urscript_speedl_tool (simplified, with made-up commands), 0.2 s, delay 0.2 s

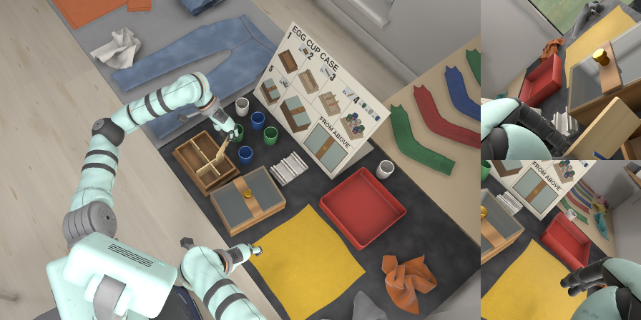R -9 1030 219, 0 100 0, 89 0 46, 81, tips 13 -10 103, 18 89 104, 3 90 105. L -43 1099 605, 8 100 -4, -86 9 50, 0, tips 14 -34 104, 17 -45 105, 5 -45 105. Base. Camera 1228, 0 90 43, 100 0 0

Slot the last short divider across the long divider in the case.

right: speedl(in_tool([0.000, 0.000, 0.000, 0.00, 0.00, 0.00]), a=5)
right: rq_move(0)
right: set_thumb([0.000, 0.000, 0.000])
right: set_index([0.000, 0.000, 0.000])
right: set_middle([0.000, 0.000, 0.000])
left: speedl(in_tool([0.071, 0.103, -0.007, -0.01, 0.05, 0.66]), a=5)
left: rq_move(255)
left: set_thumb([0.000, 0.000, 0.000])
left: set_index([0.000, 0.000, 0.000])
left: set_middle([0.000, 0.000, 0.000])
set_base([0.000, 0.000, 0.00])
